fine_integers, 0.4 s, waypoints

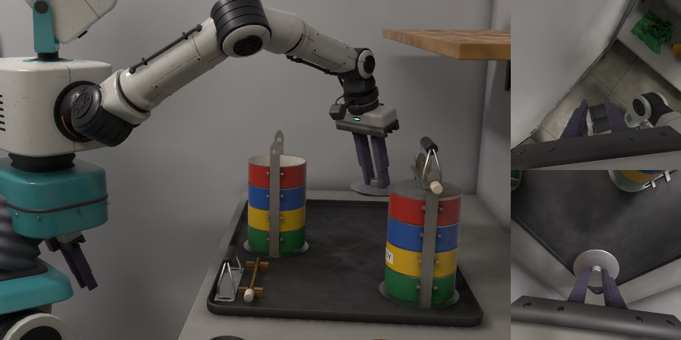R 541 -498 933, 32 -3 -95, 9 100 0, 29. L 211 158 589, 29 -22 -93, -6 -98 21, 40. Base. Camera -541 -1242 1265, 68 70 -24, 72 -70 0
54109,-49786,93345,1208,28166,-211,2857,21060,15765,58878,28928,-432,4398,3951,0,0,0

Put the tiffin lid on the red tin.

42704,-48324,103495,1276,28279,-205,0,21064,15771,58890,28921,-428,4404,3951,18,-3,0
